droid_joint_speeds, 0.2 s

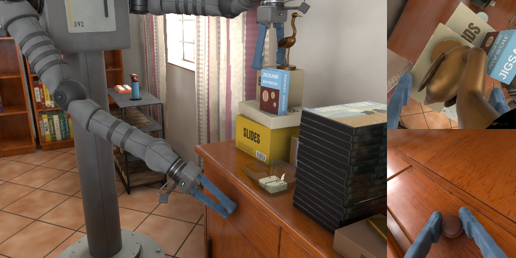R joints 30 -10 -30 37 -6 -12 -44, 699 56 632, 77 35 -53, -61 19 -77, 26. L joints 82 39 -70 72 126 -129 83, 637 303 1005, 0 0 -100, 9 -100 0, 124. Camera 1259 -556 1138, -71 63 -31, 66 75 -2

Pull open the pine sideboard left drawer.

[-0.03, 0.07, -0.07, 0.08, 0.08, -0.01, 0.00, 1.00, 0.00, 0.00, 0.00, 0.00, 0.00, 0.00, 0.00, 0.00]
